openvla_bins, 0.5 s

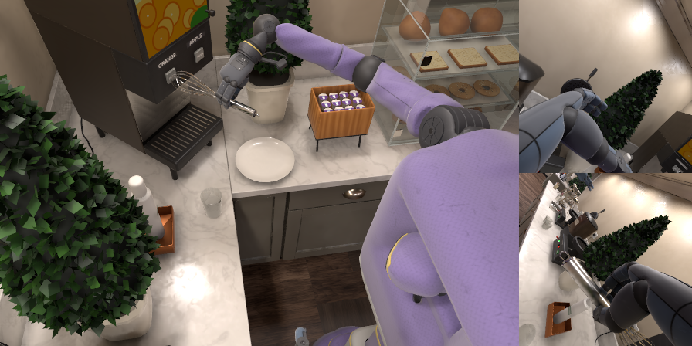R -83 -188 1019, -38 68 63, -48 44 -76, 13, tips 17 25 105, 26 54 106, 7 54 106. L 12 244 547, -33 -66 67, 94 -22 25, 83, tips 17 11 104, 26 -92 107, 7 -92 107. Camera 1996, 1 -62 -78

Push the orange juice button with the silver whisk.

127 127 128 128 128 128 1 128 128 128 128 128 128 128 128 128 128 128 128 128 128 128 255 128 128 128 128 128 128 128 128 128
